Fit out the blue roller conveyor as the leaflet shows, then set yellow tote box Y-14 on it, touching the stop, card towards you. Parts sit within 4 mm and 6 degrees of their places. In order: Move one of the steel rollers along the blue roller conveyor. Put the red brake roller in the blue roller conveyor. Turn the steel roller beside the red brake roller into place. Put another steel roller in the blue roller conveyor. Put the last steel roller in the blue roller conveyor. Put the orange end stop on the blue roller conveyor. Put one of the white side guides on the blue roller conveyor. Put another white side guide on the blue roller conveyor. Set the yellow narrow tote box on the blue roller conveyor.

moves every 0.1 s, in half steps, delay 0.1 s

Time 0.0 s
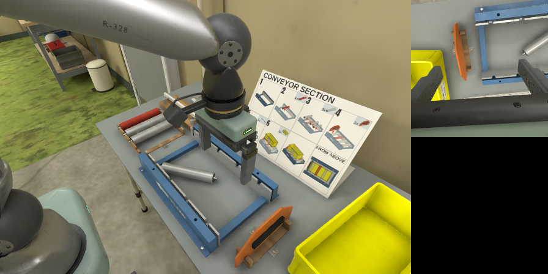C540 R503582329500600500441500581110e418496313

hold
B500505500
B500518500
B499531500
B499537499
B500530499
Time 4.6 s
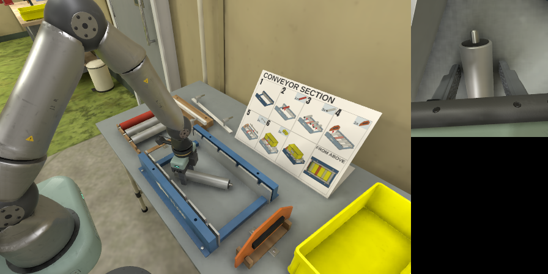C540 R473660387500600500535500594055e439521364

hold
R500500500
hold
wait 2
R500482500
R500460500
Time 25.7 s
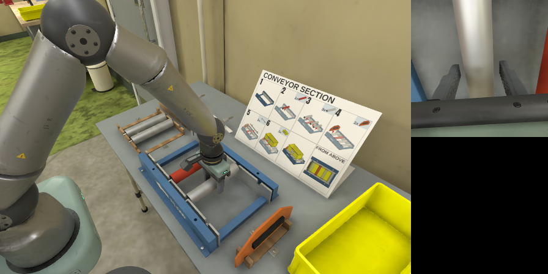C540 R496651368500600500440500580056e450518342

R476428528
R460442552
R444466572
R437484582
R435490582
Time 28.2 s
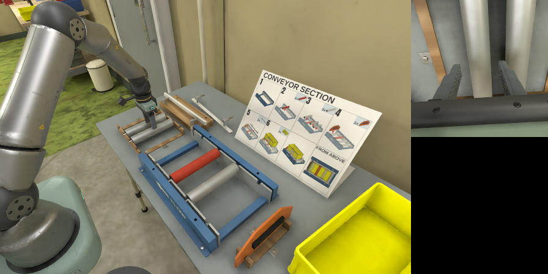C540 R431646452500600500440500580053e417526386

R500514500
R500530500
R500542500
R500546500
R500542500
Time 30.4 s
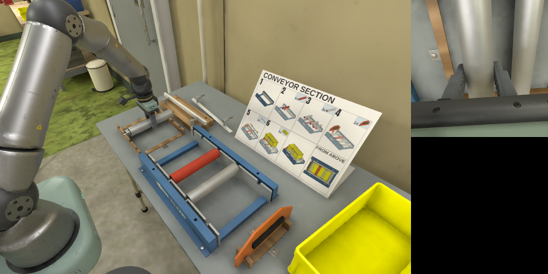C540 R435642447500600500440500580037e418523382

R562478426
R563488423
R563492423
R564496425
R564498425
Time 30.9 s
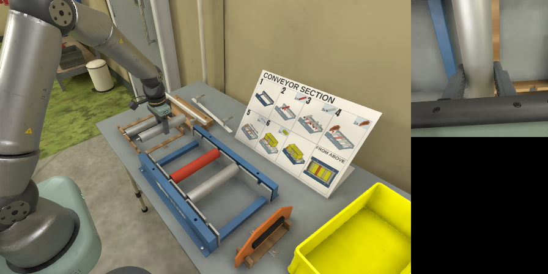C540 R451637427500600500440500580037e424515368

R561506428
R553512435
R533520458
R516524479
R506516493
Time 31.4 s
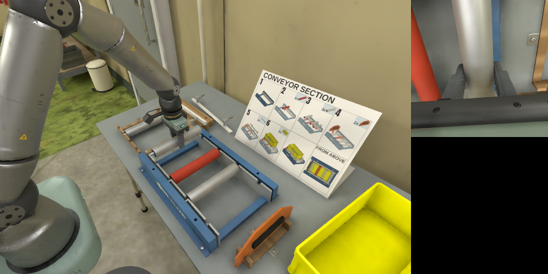C540 R466640409500600500440500580037e431513360

R502504499
hold
hold
R498512501
R498524501
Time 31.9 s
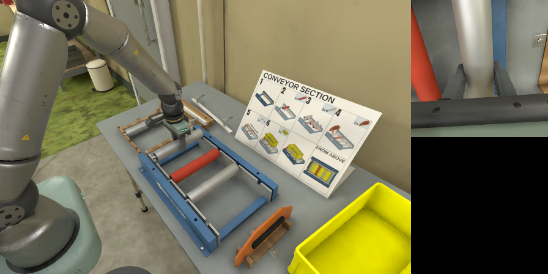C540 R467642409500600500440500580037e433514361

R499528498
R499526498
R499526498
R500522500
R500510500
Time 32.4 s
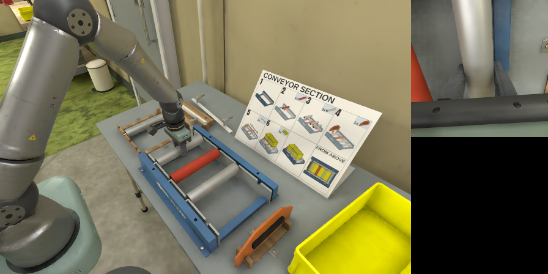C540 R466651409500600500440500580037e435518365

hold
hold
R500502500500500500519
hold
hold
hold
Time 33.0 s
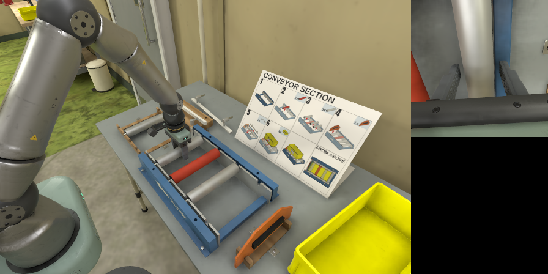C540 R466651409500600500440500580056e436519365

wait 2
R500478500e499488485
R499454503e488476474
R490436512
R475428531
R458442552
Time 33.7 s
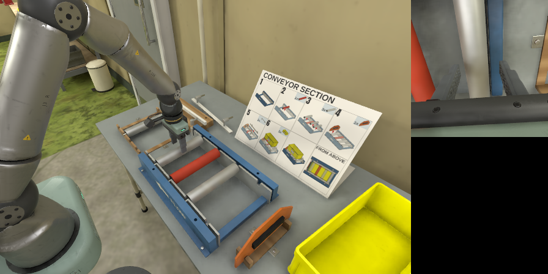C540 R465641411500600500440500580056e433515361

R441464571
R435482582
R433490583
R433498583
R433500583
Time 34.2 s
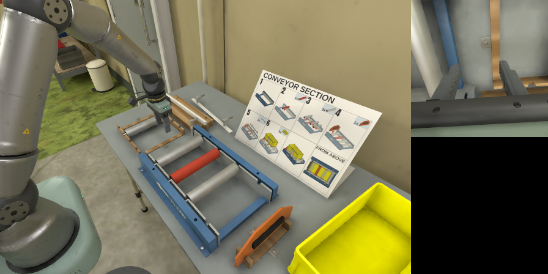C540 R448633431500600500440500580056e424513367

R433502583
R433504583
R435510582
R436518580500500500497
R441534571
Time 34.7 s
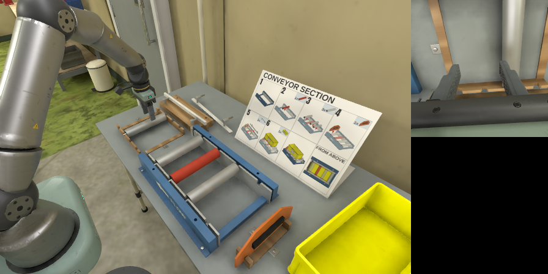C540 R430635454500600500440500580056e416521381

R452548559
R471550537
R489542515
R499522503
hold
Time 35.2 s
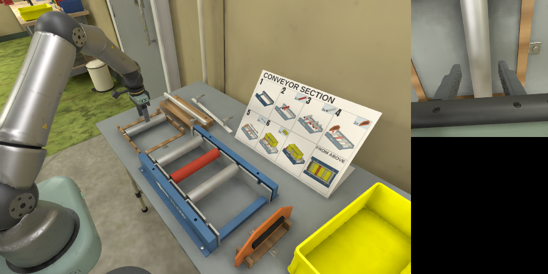C540 R421645464500600499440501580053e412532393

hold
hold
hold
R500514500
R500530500
R501544502
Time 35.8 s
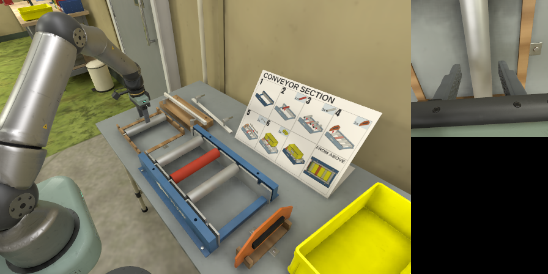C540 R421647464500600500440500580053e412533394

R501548502
R500542500
R499530498
R500514500
hold
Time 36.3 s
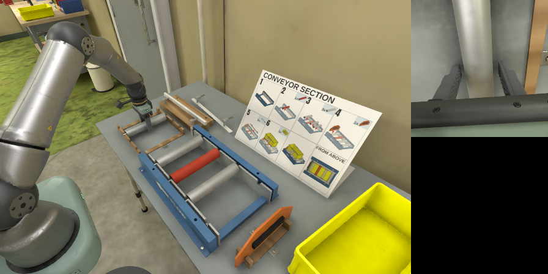C540 R421658465500600500440500580053e413539398

R500500500
R500500500500500500472
hold
hold
hold
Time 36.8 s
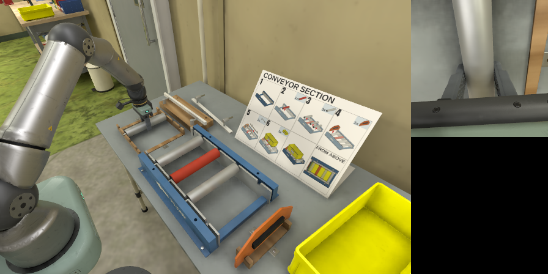C540 R421659465500600500440500580037e413540398

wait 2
R499478498
R501452497
R510426488
R522416473
R540430448
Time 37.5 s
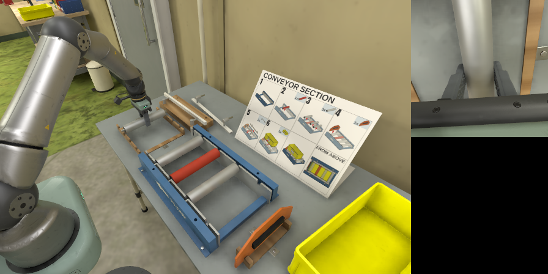C540 R422650463500600500440500580037e413534394

R555452430
R564472420
R565482418
R566490415e535470446
R568494415
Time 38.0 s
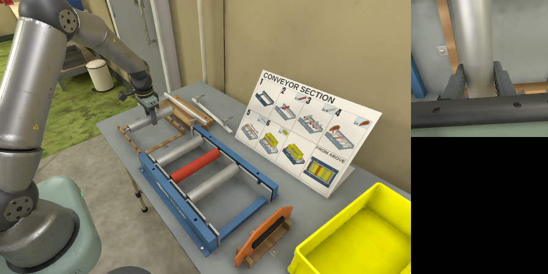C540 R437638445500600500440500580037e419520379

R566496415
R565496416
R566496415500500500500
R568496415
R566496415
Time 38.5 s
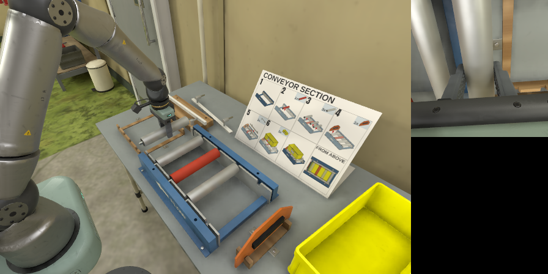C540 R455637421500600500440500580037e427514365

R565496416
R566496415
R566496415
R566498415
R566496415
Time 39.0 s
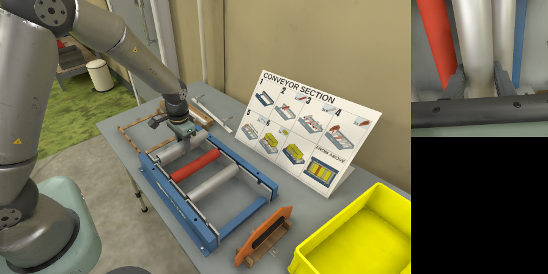C540 R474637398500600500440500580037e434511352

R566496415
R566496415
R565498416
R566498415
R566498415
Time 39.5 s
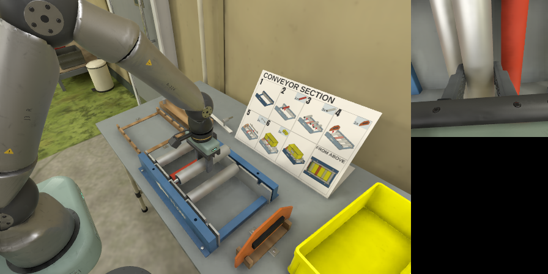C540 R492636375500600500440500580037e441511341

R566500415
R563506418
R556514428
R539522451
R520526473
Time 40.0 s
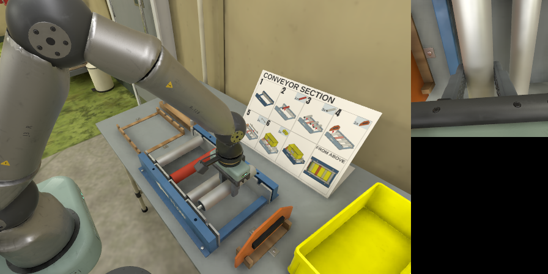C540 R509638352500600500440500580037e449515330

R507516491
hold
hold
hold
R500510500
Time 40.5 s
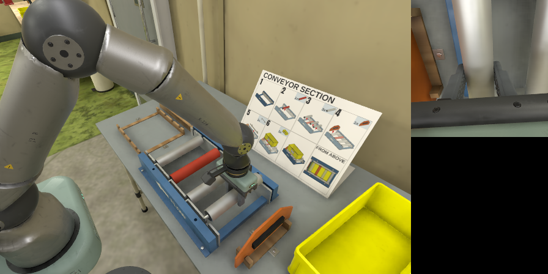C540 R512642349500600500440500580037e453518329

R500524500
R500530500
R500526500
R500524500
R500522500
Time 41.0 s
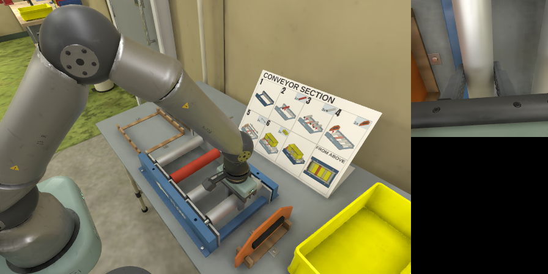C540 R512649349500600500440500580037e456521330

hold
R498500501
hold
R500500500
R500502500498500501519
hold
